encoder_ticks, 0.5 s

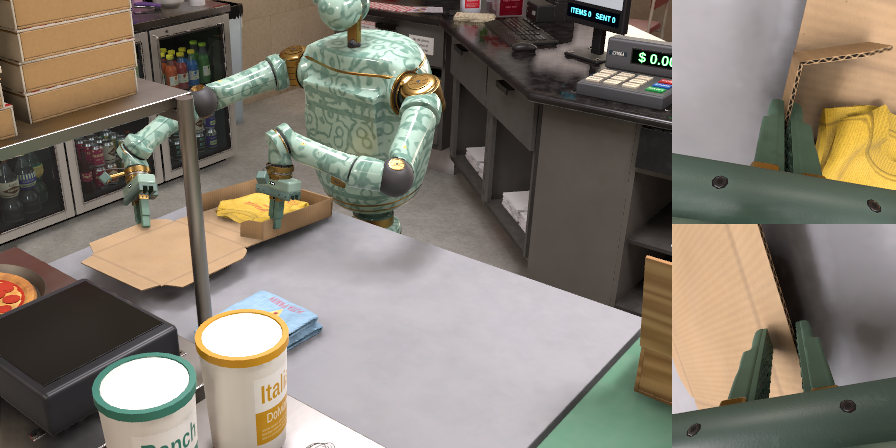R joints 87 22 -89 42 136 -57 25, 721 -143 900, 36 59 -72, 1 -78 -63, 21. L joints 74 30 -67 105 105 -127 116, 509 126 918, 20 3 -98, 9 -100 -1, 3. Torso joints 292. Base. Camera 1730 1556 1810, -64 -64 -43, -70 71 -1
3037,2303,1035,2523,3593,1405,2333,21,2892,2385,1280,3246,3238,603,3373,3,292,0,0,2048

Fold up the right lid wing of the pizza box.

3063,2293,991,2534,3543,1406,2381,19,2885,2381,1287,3238,3231,612,3357,5,292,0,0,2048
